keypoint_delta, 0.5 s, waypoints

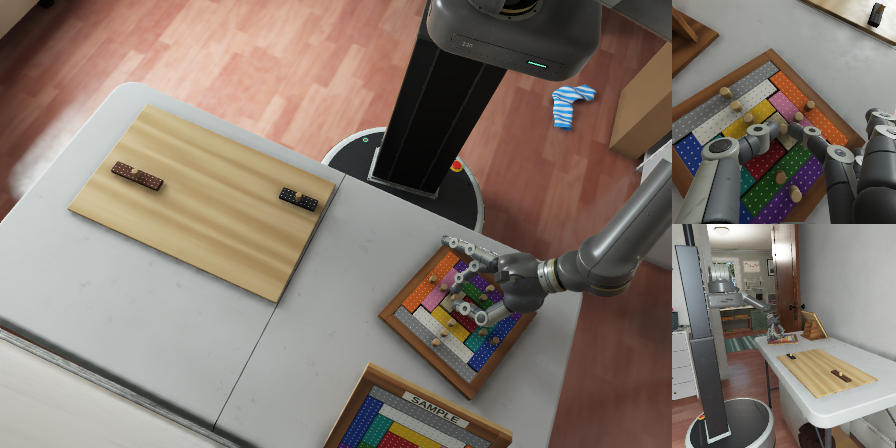R 356 968 307, -63 78 3, -4 -7 100, 10, tips 0 -19 176, 30 111 168, 0 14 178, -30 111 168. Camera 1015, 9 90 42, 99 -10 0

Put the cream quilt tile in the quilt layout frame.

R500503500500500509501502490t500501500i500500500m500499499r500500500
